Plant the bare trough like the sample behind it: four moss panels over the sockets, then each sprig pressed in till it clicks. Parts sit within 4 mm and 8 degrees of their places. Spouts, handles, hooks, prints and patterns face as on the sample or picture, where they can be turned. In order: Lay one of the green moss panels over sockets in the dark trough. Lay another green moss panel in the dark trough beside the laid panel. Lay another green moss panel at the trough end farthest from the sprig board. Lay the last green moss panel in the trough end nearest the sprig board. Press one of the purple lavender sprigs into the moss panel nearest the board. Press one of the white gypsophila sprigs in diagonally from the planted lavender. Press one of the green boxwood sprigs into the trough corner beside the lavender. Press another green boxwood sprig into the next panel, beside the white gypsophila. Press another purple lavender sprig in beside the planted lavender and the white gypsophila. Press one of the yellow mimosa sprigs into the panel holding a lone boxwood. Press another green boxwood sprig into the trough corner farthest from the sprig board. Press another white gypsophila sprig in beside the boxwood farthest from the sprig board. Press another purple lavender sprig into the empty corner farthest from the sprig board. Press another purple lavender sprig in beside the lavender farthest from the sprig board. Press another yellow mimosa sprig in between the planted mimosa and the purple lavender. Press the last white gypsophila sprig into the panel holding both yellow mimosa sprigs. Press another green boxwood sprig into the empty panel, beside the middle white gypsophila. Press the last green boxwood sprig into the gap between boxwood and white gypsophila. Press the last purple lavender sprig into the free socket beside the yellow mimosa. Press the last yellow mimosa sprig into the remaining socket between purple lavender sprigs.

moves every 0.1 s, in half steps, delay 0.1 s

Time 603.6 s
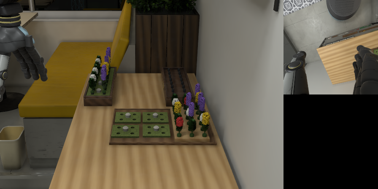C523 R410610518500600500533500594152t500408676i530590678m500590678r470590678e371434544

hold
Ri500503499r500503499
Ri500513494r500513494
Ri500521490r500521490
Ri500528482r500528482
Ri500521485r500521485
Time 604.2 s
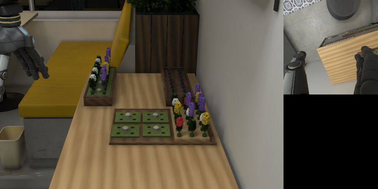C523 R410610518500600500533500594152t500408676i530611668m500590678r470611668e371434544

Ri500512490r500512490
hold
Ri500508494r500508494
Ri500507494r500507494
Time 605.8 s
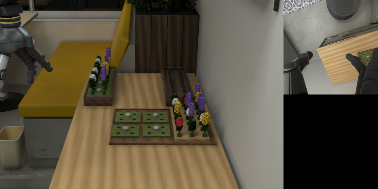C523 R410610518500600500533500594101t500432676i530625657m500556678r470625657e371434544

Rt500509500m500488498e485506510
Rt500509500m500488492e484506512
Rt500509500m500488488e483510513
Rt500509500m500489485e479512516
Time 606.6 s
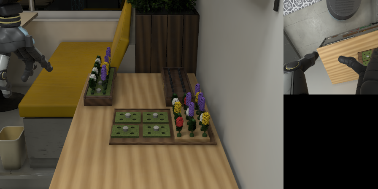C523 R410610518501600500533500594057t500453674i530625657m500533660r470625657e363439550

Rt500511484e476518518
Rt500510488e476518518
Rt500507498i500499501m500492497r500499501e476520518
Rt500496504i500500499m500499500r500500499e476520518
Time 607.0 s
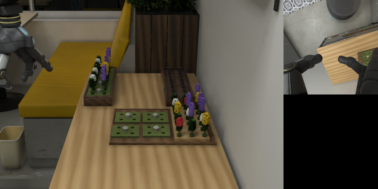C523 R410610518501600500533500594041t500466658i530625657m500530660r470625657e358442554

R498502499t500498499m500501500e478520518
Rt500500497e481518517
Rt500503497m500501500e484516512
Rt500505499i500502498m500490496r500502498e488512509
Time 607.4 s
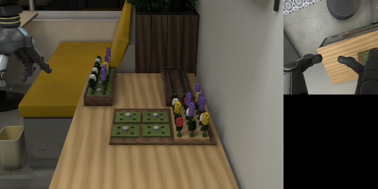C523 R410610518501600500533500595042t500465658i530620661m500530660r470620661e354446557

Rt500499500i500505496m500501501r500505496e492510507
Rt500502499m500501500
Rt500500499i500503497m500506502r500503497
Rt500501500i500504496r500504496
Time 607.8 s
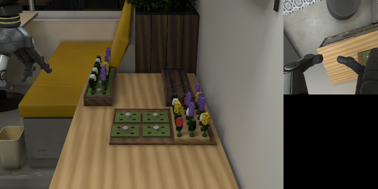C523 R410610518501600500533500594039t500466658i530622660m500529659r470622660e353447558

hold
Ri500503497r500503497
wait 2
Ri500503497r500503497 B500500502
Ri500503497r500503497 B500500508
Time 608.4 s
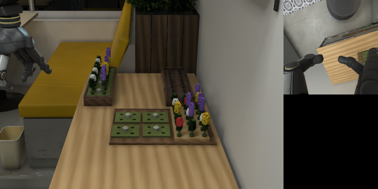C523 R410610518500600500533500595041t500467658i530618662m500531660r470618662e353447558

Ri500506494r500506494 B500500518
B500500528
R502500504 B500500537
B500500545
